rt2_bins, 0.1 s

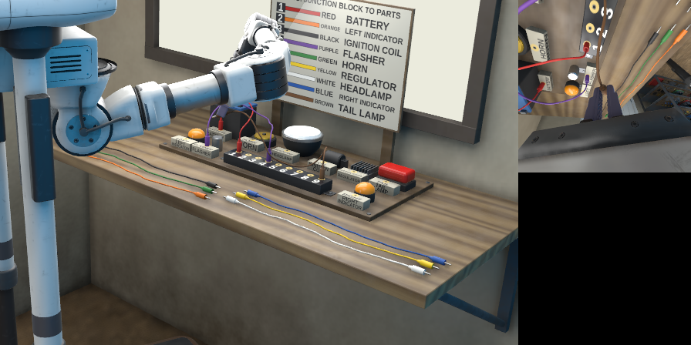R 705 314 149, -29 24 -93, -62 -78 -1, 10. Base. Camera -218 -1372 727, 49 80 -36, 86 -51 5

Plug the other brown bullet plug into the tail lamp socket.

0 138 117 139 122 118 138 255 128 128 128
